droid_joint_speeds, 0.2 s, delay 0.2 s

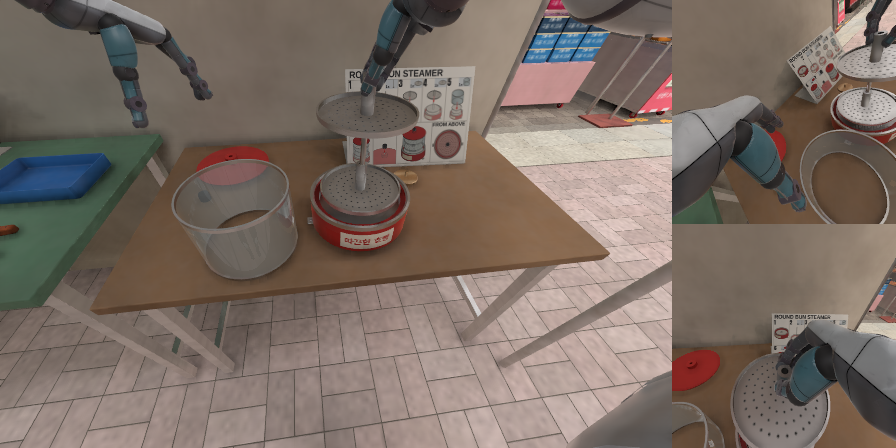R joints -15 112 74 130 69 -81 110, 681 -268 346, 32 31 -90, 77 -64 5, 14, tips 22 41 152, 33 75 155, 8 76 154. L joints 113 33 -46 92 82 -89 11, 802 72 315, -13 -12 -98, -71 70 1, 119, tips 21 14 152, 30 -130 154, 6 -130 154. Torso joints 279. Base. Camera 253 -30 488, 64 -26 -73, -37 -93 0

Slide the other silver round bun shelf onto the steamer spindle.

[-0.05, -0.03, -0.07, 0.06, -0.10, 0.05, 0.06, 1.00, 0.000, 0.000, 0.000, 0.000, 0.000, 0.000, 0.000, 0.000, 0.000, 0.00, 0.00, 0.00, 0.00, 0.00, 0.00, 0.00, 0.00, 0.000, 0.000, 0.000, 0.000, 0.000, 0.000, 0.000, 0.000, 0.000, 0.000, 0.000, 0.000, 0.00]
